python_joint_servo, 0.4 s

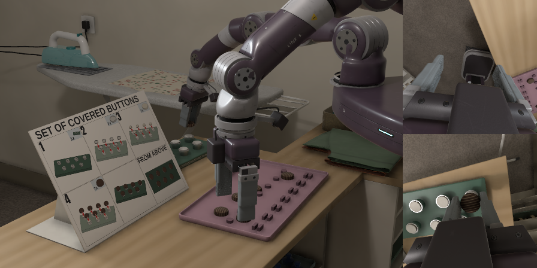R joints 67 86 1 38 5 40 -14, 314 -758 870, 15 -23 -96, -83 -56 0, 37. L joints 0 30 33 64 0 52 0, 535 191 1040, 0 0 -100, 0 -100 0, 94. Torso joints 801. Base. Camera 910 1104 1503, -31 -89 -33, -95 33 0
right.servo_j([1.170, 1.500, 0.012, 0.660, 0.079, 0.697, -0.252])
right.gripper.move(0.037)
left.servo_j([0.007, 0.531, 0.578, 1.118, 0.001, 0.915, -0.008])
left.gripper.move(0.094)
torso.move(0.801)
base.move(0.000, 0.000, 0.000)

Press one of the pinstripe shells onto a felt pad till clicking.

right.servo_j([1.169, 1.574, -0.010, 0.597, 0.078, 0.708, -0.250])
right.gripper.move(0.028)
